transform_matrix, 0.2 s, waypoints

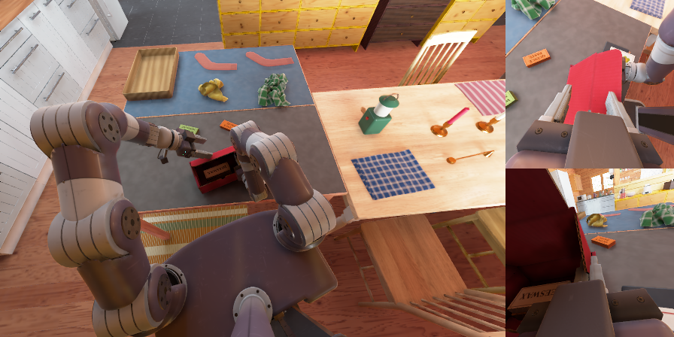R 482 -178 97, 99 0 -12, 0 -100 -1, 6. L 478 -49 237, 2 -67 -74, -100 1 -4, 66. Base. Camera -5 -37 851, 45 -20 -87, -42 -91 -1
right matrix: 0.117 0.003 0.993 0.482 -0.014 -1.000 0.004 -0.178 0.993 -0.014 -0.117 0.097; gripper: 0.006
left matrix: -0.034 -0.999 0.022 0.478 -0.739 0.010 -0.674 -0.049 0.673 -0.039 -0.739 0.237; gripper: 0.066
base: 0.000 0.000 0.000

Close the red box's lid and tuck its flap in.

right matrix: 0.119 0.002 0.993 0.483 -0.018 -1.000 0.005 -0.177 0.993 -0.019 -0.119 0.098; gripper: 0.005
left matrix: 0.022 -0.998 0.051 0.466 -0.726 -0.051 -0.686 -0.049 0.688 -0.023 -0.726 0.209
